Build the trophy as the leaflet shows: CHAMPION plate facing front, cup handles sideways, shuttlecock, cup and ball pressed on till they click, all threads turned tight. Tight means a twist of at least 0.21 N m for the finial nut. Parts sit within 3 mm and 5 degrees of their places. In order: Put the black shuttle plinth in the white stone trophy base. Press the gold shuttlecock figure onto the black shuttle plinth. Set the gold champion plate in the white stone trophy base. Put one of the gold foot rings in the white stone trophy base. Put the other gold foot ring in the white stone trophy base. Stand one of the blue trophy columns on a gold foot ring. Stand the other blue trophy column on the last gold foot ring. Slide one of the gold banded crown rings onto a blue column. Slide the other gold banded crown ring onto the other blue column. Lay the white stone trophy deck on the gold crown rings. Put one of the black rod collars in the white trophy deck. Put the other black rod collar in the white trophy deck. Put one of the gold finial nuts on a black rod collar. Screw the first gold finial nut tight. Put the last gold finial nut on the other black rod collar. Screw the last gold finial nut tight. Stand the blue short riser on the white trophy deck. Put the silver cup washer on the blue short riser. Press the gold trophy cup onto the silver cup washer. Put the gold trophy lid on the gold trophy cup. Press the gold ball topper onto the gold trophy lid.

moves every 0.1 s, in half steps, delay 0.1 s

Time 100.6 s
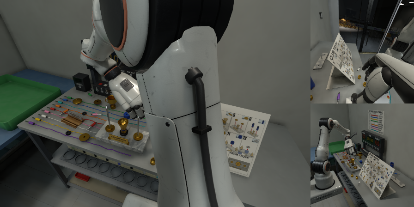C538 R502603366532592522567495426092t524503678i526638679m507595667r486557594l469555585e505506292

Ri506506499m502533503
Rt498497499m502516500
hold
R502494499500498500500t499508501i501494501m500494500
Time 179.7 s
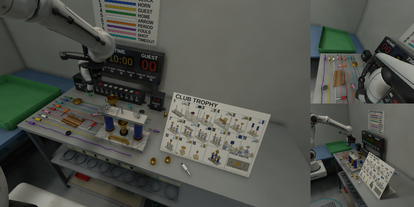C538 R428602399484598492449499586008t525545655i526585657m509564589r486561580l468559572e446499287

R586478440496510500500
R583488443496510500500
R576496448497508499500
R561516458497506499500
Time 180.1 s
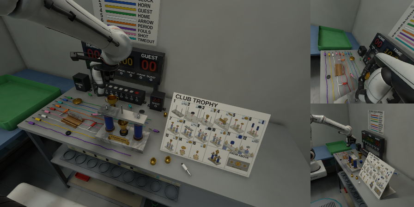C538 R446598387483598493456499590008t525545655i526585657m509564589r486561580l468559572e447496275

R544532470495506498500
R523540482
R510538494
R501524497499500498500i500495498
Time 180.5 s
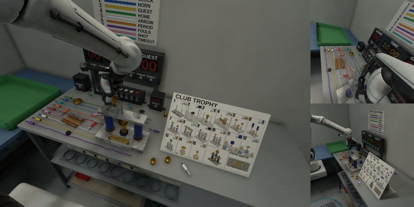C538 R454605381483598492459500591008t525545655i526585657m509564589r486561580l468559572e448495273

Rt501504498i500497499
R501498497t501505498m500500501r500499501l501500501
Rt501504498m500500503r500499502l501499502
Ri500498499m500499504r500499503l501499503
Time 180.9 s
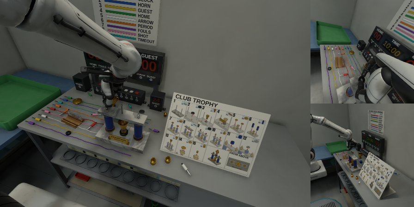C538 R454607381484598492459501591008t525545655i525585657m509564590r486561580l469559573e448496274

Rr500499503l501499503
R499504498500500504500m500499502
R500512500497500510500
R502516499497502510500
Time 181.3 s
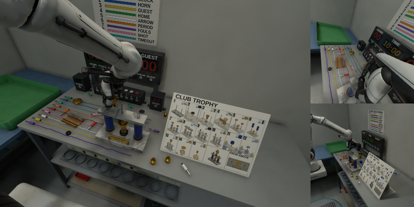C538 R454608381481598492459500591008t525545655i525585657m509562593r486560584l469558576e449496275

R502514499
R501514497
R499516498
R499520498
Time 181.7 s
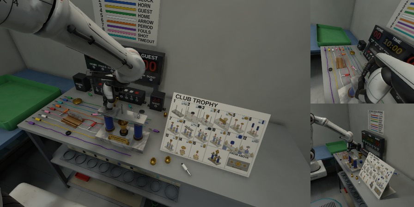C538 R454611381478597491460500592008t525545655i525585657m509562594r486560584l469558576e450497278

R501524497
R500528500m500500501
R499524498i500497500m500501500
R499524498t498504499i500497499m500501499r500500499l501500499
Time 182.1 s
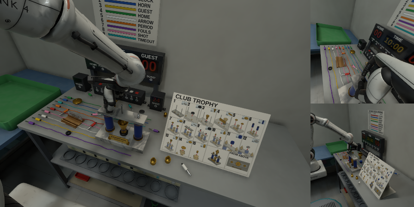C538 R454615381478597491460499592008t527544653i525584656m509562594r486560584l469558576e451497280

hold
R497520499t498505501l501500500
Ri501496498m500500501
Rt501505499i501497499m500499500
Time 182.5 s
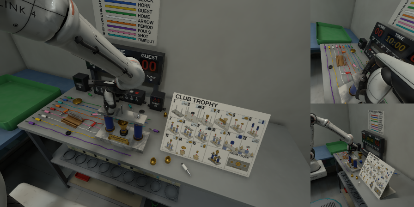C538 R454618381478597491460500592006t524545654i526582655m509563593r486560583l470558575e452498282

Rt501506499m500500499r499501499l500501499
Rt501504499i500499500m500500499r499500500l500501500
R498498501t500499500i499505501m500500505r500499503l501499502
R498496501t500494501i498511501m500498510r500497508l500499505
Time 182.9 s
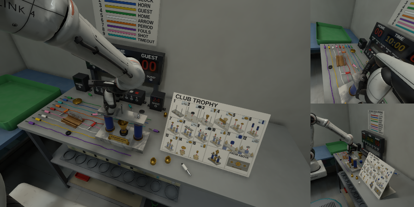C538 R454618381478597491460500592005t524546654i526581655m509563592r485560583l469558575e452498281

Rt500493502i498513501m500499511r500499506l501498508
R500496500t500493502r500501505
Rt500496501r500500503l501498504
R501488497t500497500m500500502r500500503l500499502
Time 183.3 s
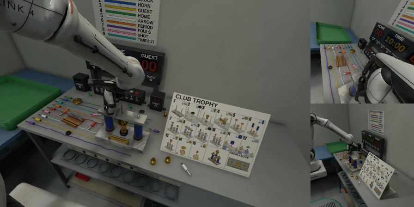C538 R454617382478597491460500592018t524539655i524595656m509562604r486559591l470556583e452498281

R501468497r500499502
R495450498502496499500t500501499r500499502
R483446496501490497500
R462456496501484497500
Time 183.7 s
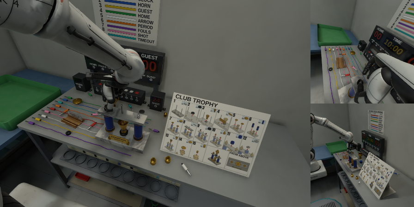C538 R453610381479597491458499591020t524537655i524595656m509561605r486557594l469555584e450497278

R436474496502476495500
R415494493504472494500
R402504492505470496500
R397512492505468496500
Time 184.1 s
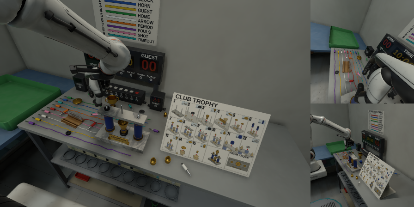C538 R438606380485598490442499582019t524538655i524595656m509561605r486557594l469555584e447496275

R399522491507468495500
R401534490507468497500
R410546491508468499500
R422560493508468499500
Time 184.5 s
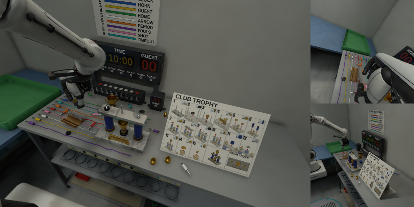C538 R416612379493599492424500565019t524538655i524595656m509561605r486557594l469555584e444496277

R432572493508468499500
R445580492509468501500
R460588492509470501500
R477584496509474501500
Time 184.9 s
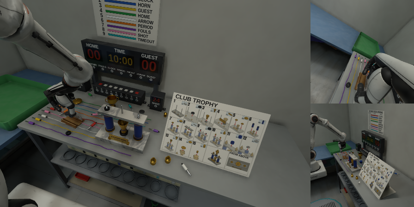C538 R403626378496600495411499546019t524538655i524595656m509561605r486557594l469555584e441499289

R490578496509476501500
R497564497507482501500
R501548497505490502500
R503532497503496501500
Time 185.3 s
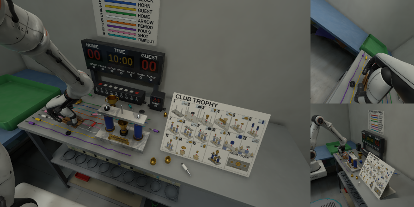C538 R399644378498600500404498528019t524538655i524595656m509561605r486557594l469555584e439505302

R503514497
R502502499501500502500
hold
hold
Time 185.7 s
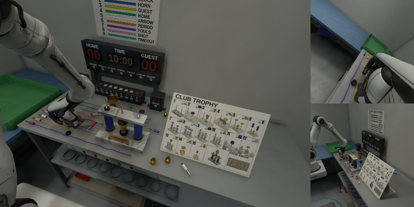C538 R400647378497600501404497527019t524538655i524595656m509561605r486557594l469555584e439507305

R500518489
R500538483
R499550487
R500550496
